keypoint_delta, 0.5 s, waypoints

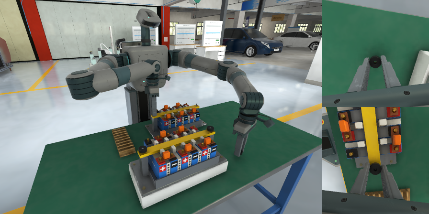R -45 406 804, 1 100 0, 17 0 -99, 29. L 360 505 580, 0 100 0, -74 0 -67, 29. Base. Camera 538, -1 42 91, 100 2 0

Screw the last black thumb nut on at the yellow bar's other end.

R500501500504501471494501528 L441385655524499516474500483 B500500500
